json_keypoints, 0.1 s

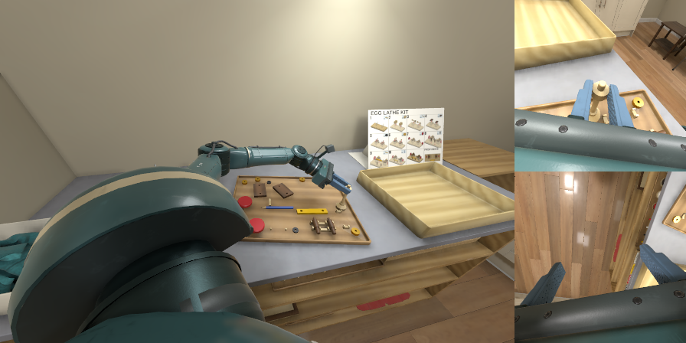R 479 -95 334, 0 0 -100, 0 100 0, 110. L 597 298 103, 50 -76 -42, -84 -55 0, 23. Base. Head 57 34. Camera 77 74 495, 45 69 -57, 84 -54 0
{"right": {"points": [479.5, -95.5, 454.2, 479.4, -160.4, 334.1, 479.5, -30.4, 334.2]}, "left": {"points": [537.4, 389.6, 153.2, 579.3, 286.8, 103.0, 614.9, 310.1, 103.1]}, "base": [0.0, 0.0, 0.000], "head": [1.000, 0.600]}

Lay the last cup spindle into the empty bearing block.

{"left": {"points": [537.4, 389.6, 159.8, 588.7, 293.0, 109.6, 605.5, 304.0, 109.7]}, "base": [0.1, 0.0, 0.000]}
